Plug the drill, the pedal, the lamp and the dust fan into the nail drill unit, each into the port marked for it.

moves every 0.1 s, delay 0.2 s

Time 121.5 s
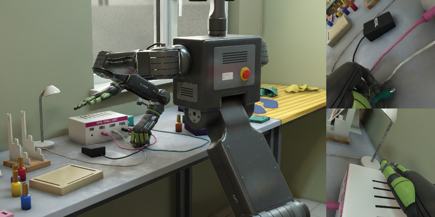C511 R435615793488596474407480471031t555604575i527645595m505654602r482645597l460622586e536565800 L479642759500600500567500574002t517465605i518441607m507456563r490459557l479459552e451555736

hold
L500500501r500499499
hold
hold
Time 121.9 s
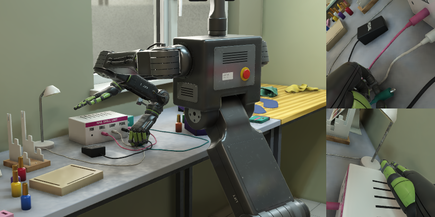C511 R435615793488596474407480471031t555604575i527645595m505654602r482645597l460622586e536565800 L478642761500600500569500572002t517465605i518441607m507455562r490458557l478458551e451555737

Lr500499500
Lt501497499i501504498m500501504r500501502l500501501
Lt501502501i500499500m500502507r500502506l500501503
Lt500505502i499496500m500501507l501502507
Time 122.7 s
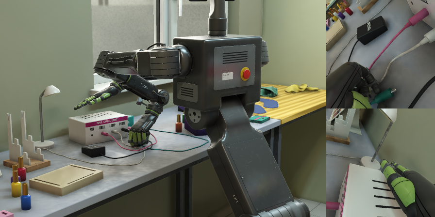C511 R435615793488596474407480471031t555604575i527645595m505654602r482645597l460622586e536565800 L478642761500600500569500572006t517469607i518438607m507457571r490460562l479461557e452555737

L501499498500501500500r500500502
L503498497501504500500r500500502
L504498496501506500500t500499500r500500502
L504499495
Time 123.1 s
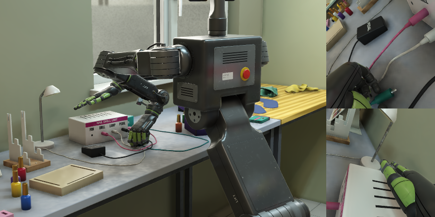C511 R435615793488596474407480471031t555604575i527645595m505654602r482645597l460622586e536565800 L478642761500600500569500572009t517470607i518436608m507457574r490460564l479461559e452554737

L505499495i500501500
L505500496
L504500496
hold
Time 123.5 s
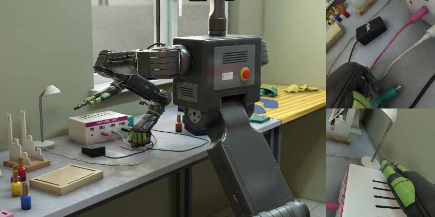C511 R435615793488596474407480471031t555604575i527645595m505654602r482645597l460622586e536565800 L479642760500600501573499568008t518470607i518435608m507457574r490460566l479461559e451554737

Li500501500
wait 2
Lt500496500i500505500
hold
Lt500496500i501505500
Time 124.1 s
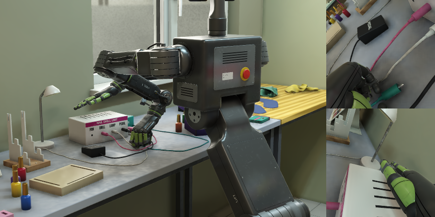C511 R435615793488596474407480471031t555604575i527645595m505654602r482645597l460622586e536565800 L480642759500600500573500568007t518469607i518437608m507457574r490460566l479461559e452554737

Li501505500
Lt500498500i501505500
L501500500i500505500
Lt500503499i500505499
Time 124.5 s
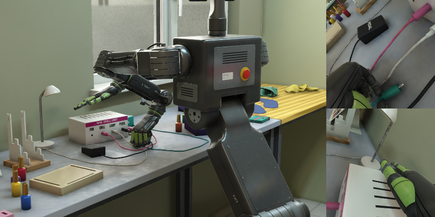C511 R435615793488596474407480471031t555604575i527645595m505654602r482645597l460622586e536565800 L480642759500600500573500568000t518465607i519443608m507457574r490460566l479461559e451554737

Lt500500499i500502499
Lt500496497i501505497m500499498r500500498l500500499
Lt501491497i502507496m500500497r500500497l501500497
Lt501492496m500500497
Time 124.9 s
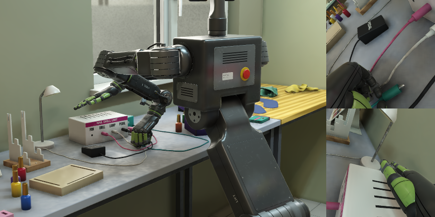C511 R435615793488596474407480471031t555604575i527645595m505654602r482645597l460622586e536565800 L480642759500600500573500568000t518466606i519446608m507457574r490460566l479461559e452554737

Li501507496m500500497r500500497l501499497
Lm500500497r500500497
Lt501493497m500500497l500500498
Lm500500497r500500497l500500498
